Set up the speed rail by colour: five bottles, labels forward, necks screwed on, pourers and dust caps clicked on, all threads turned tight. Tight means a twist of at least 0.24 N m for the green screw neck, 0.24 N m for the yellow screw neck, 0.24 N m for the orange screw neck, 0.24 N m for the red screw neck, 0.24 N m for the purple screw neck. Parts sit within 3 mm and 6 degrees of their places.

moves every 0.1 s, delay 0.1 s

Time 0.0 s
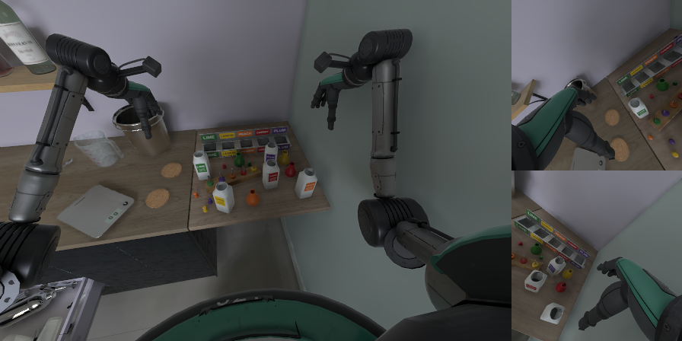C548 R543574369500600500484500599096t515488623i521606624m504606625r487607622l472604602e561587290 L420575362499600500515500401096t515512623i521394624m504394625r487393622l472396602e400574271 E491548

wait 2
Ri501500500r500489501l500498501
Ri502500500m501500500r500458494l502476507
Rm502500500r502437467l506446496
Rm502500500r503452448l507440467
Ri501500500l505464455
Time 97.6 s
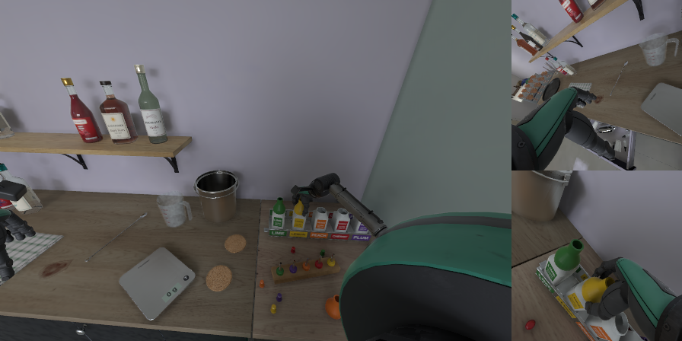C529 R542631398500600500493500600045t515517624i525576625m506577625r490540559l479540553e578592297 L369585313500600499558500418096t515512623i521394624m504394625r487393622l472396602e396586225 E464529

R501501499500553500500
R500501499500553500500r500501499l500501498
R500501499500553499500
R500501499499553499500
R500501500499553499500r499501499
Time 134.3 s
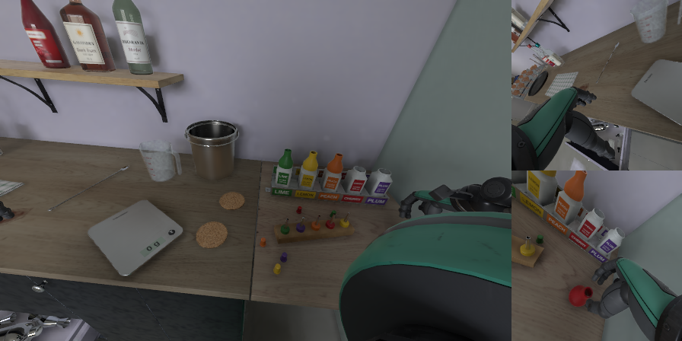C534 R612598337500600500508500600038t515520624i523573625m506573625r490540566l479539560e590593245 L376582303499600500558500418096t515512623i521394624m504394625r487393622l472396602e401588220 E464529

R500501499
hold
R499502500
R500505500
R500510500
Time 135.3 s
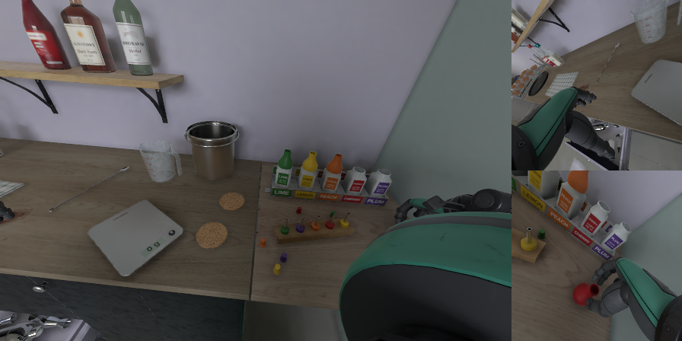C534 R612606337499600500507500600030t515525624i523570625m506570625r490540566l479539560e586596243 L375582304500600499558500418096t515512623i521394624m504394625r487393622l472396602e401589220 E464529

Rt500504500i500496500m500496500
Rt500504500i500496500m500496500
Rt500504500i500496500m500496500
Rt500502500i500496500m500496500
Ri501500500m501500500
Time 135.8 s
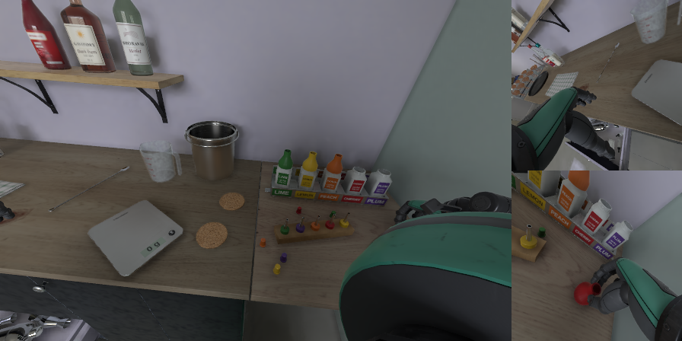C534 R612607337499600500508500600020t515530625i524565625m506564625r490540566l479539560e586596243 L375582304500600499558500418096t515512623i521394624m504394625r487393622l472396602e401589220 E464529

Rt500507498i500498499m500498499r500500499l500500499
R500498500t501513496i499496498m500496498r500500497l501500497
R500491500500498500500t501515495i498493498m499493497
R499481501500495500500r500500497l501500497
R497470507500490500500t501513496r500500497
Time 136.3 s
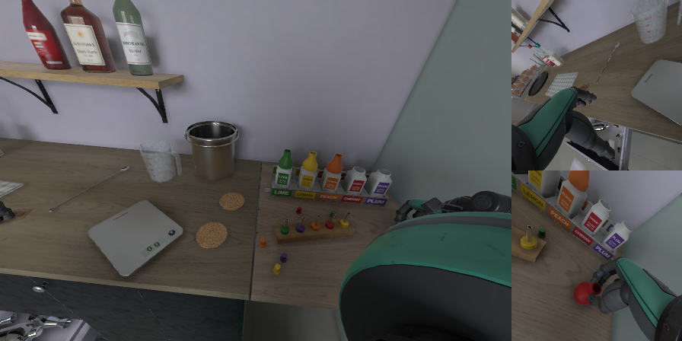C534 R612604337499600500506500600017t515532624i524565625m506564625r490540564l479539557e588595244 L375582304500600499558500418096t515512623i521394624m504394625r487393622l472396602e401589220 E464529

R494463516500487500500i499492498r500500497l500500498
R489462529500485500500r500500497l500500498
R485466540500483500500
R482468545500482500500r500501497l500501498
R482468546500483500500
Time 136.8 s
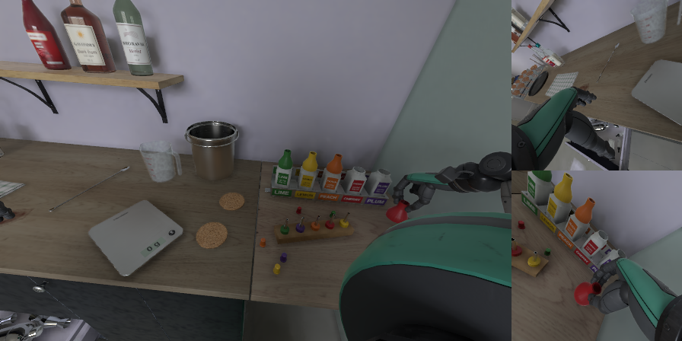C534 R607587350499600500480500598017t515532624i524564625m506564625r490540560l479539554e599584263 L375582304500600499558500418096t515512623i521394624m504394625r487393622l472396602e401589220 E464529

R482467546500483500500
R482467545501483500500r500501498l500501498
R481467545501483500500
R482469543501484500500
R485473538501485500500r499501499l500501499
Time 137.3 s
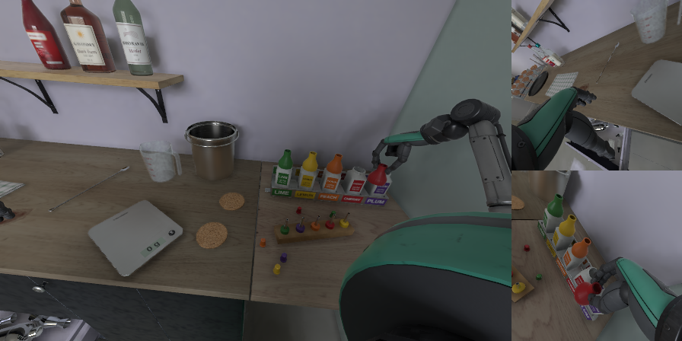C534 R597570374500600499451501587017t515532624i524564625m506564625r490542556l478541551e602564288 L375582304499600499558500418096t515512623i521394624m504394625r487393622l472396602e401589220 E464529

R489481531501488500500
R493498520501491500500
R496511510501493500500
R499515503
R500511500500498501500
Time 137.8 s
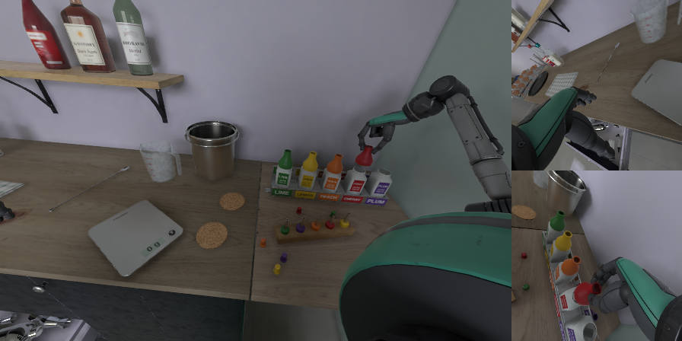C534 R593567386500600500436500576017t515532624i524564625m506564625r490542556l478542551e601555295 L375582304500600499558500418096t515512623i521394624m504394625r487393622l472396602e401589220 E464529

R500506499
hold
R500500500501500499500
hold
R500500500500500500500
